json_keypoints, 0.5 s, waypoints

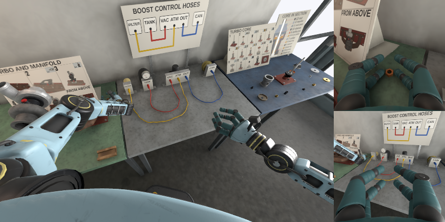R 441 -137 213, 67 72 -17, 73 -68 -1, 19, tips 19 -18 131, 19 17 131, -19 17 131, -19 -17 131. L 583 508 27, 42 87 -24, 90 -44 0, 20, tips 19 17 131, 19 -19 131, -19 -19 131, -19 19 131. Base. Head 11 54. Camera 125 14 633, 57 12 -81, 20 -98 0
{"right": {"points": [360.1, -223.3, 233.7, 426.4, -123.6, 213.0, 454.7, -149.9, 212.8], "thumb": [18.6, -17.5, 130.6], "index": [18.6, 17.3, 130.9], "middle": [-18.6, 17.0, 130.6], "ring": [-18.6, -17.0, 131.2]}, "left": {"points": [531.9, 403.4, 55.6, 600.8, 499.4, 26.6, 564.7, 516.9, 26.6], "thumb": [18.5, 17.4, 131.4], "index": [18.6, -18.9, 130.9], "middle": [-18.6, -19.1, 131.2], "ring": [-18.6, 18.9, 131.2]}, "base": [0.0, 0.0, 0.000], "head": [0.200, 0.943]}

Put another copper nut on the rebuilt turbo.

{"right": {"points": [360.3, -223.4, 234.3, 426.3, -123.6, 213.0, 454.6, -149.8, 212.9], "index": [18.6, 17.9, 131.1], "middle": [-18.6, 17.3, 130.6], "ring": [-18.6, -17.5, 130.6]}, "left": {"points": [531.9, 403.7, 55.6, 592.6, 503.6, 26.3, 573.0, 513.1, 26.2], "thumb": [18.5, 5.8, 131.4], "index": [18.6, -11.3, 131.9], "middle": [-18.6, -14.9, 131.5], "ring": [-18.6, 14.7, 131.5]}, "base": [0.0, 0.1, 0.000]}
